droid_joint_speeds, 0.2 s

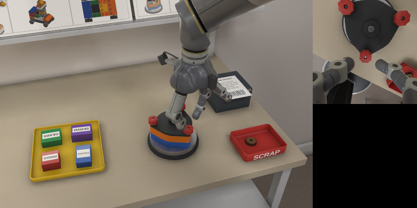R joints -40 22 -22 107 -7 62 51, 533 190 933, 0 0 -100, 58 -81 0, 36, tips 0 -31 176, 30 125 157, 0 29 179, -30 125 156. Torso joints 682. Base. Camera -134 397 1514, 78 -14 -61, -18 -98 0

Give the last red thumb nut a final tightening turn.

[0.00, 0.00, 0.00, 0.00, 0.00, 0.00, 0.00, 0.76, 0.000, 0.000, 0.000, 0.000, 0.000, 0.000, 0.000, 0.000, 0.000, 0.000, 0.000, 0.000, 0.000, 0.000, 0.000, 0.00]
